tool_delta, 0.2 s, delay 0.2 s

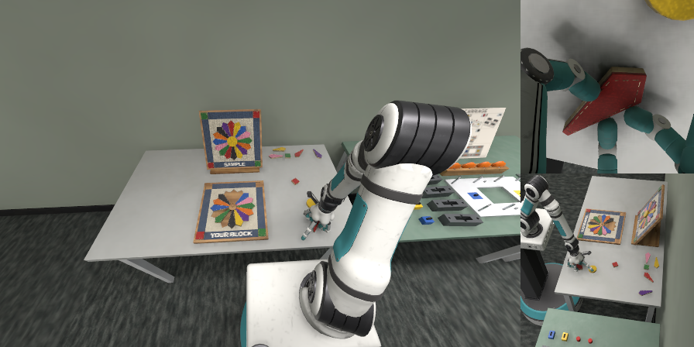R 274 789 375, 1 100 3, 89 0 -46, 29, tips 0 -23 133, 108 -35 133, 13 19 133, -12 17 132, -105 -34 136. Base. Camera 798, 0 75 66, 100 0 0

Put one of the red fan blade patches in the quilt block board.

R499498487500500498496t500502499i496501503m500497499r500499500l501500501 B500500500
